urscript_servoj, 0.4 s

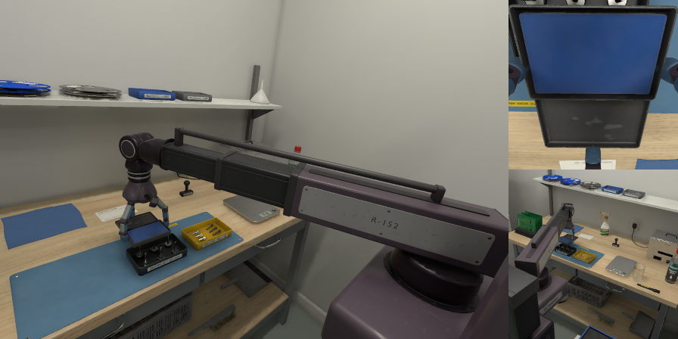R joints -24 149 138 0 -90 -37, 717 290 90, 0 -1 -100, 49 87 -1, 124, tips 0 -71 147, 60 35 147, -60 34 147. Torso joints 756. Camera 46 555 549, 63 -70 -34, -70 -70 13
servoj([-0.4133, 0.149, 0.138, -0.0085, -1.5721, -0.6424])
rq_move(33)
set_thumb([0.000, -0.071, 0.147])
set_index([0.060, 0.035, 0.147])
set_middle([-0.060, 0.034, 0.147])
set_torso([0.756])

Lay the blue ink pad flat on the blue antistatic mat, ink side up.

servoj([-0.5690, 0.168, 0.158, -0.0037, -1.5720, -0.4877])
rq_move(60)
set_thumb([0.000, -0.063, 0.149])
set_index([0.049, 0.028, 0.149])
set_middle([-0.050, 0.029, 0.148])
